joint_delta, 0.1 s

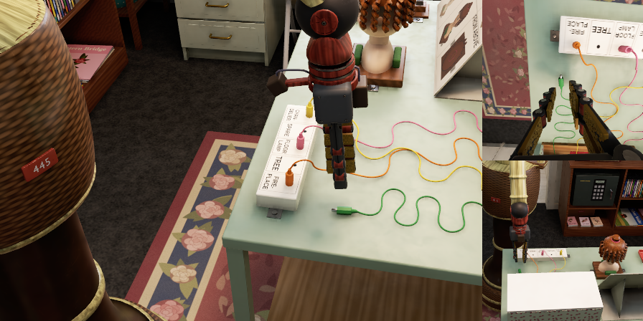R joints -30 38 37 81 2 20 -3, 536 306 93, 8 5 -100, -51 86 0, 26. Torso joints 409. Camera 905 -325 723, -52 57 -64, 77 63 -7

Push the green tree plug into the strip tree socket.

R498568464436481601518500
